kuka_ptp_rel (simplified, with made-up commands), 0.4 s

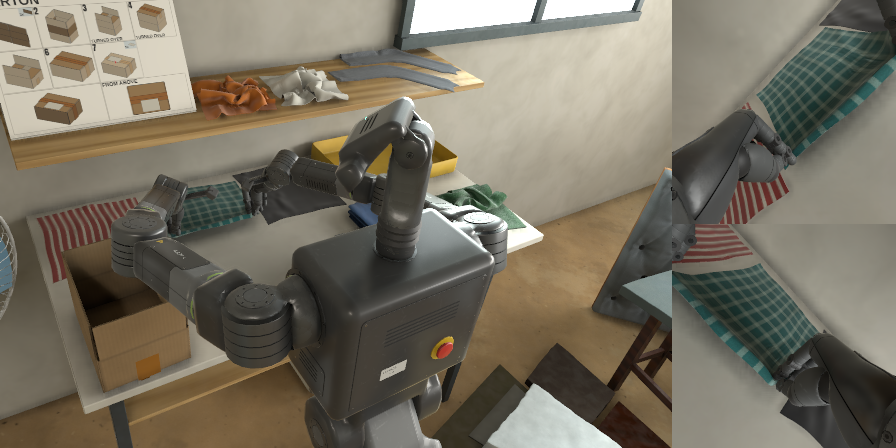R joints 73 12 -75 47 53 -51 28, 691 -88 852, 0 0 -100, 98 21 0, 0, tips 13 46 123, 22 54 127, 3 46 123, -13 47 122, -28 49 109. L joints 82 18 -100 49 73 -40 30, 693 136 851, 0 0 -100, -98 21 0, 0, tips 12 -52 120, 21 -43 123, 4 -57 125, -12 -47 122, -28 -48 109. Torso joints 305. Base. Camera -490 480 1805, 65 -47 -60, -52 -85 10

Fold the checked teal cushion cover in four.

R: PTP_REL {A1 0.08, A2 -0.13, A3 0.07, A4 -0.21, A5 0.06, A6 -0.03, A7 -0.14}
L: PTP_REL {A1 0.07, A2 0.24, A3 -0.05, A4 0.50, A5 -0.25, A6 -0.07, A7 0.37}
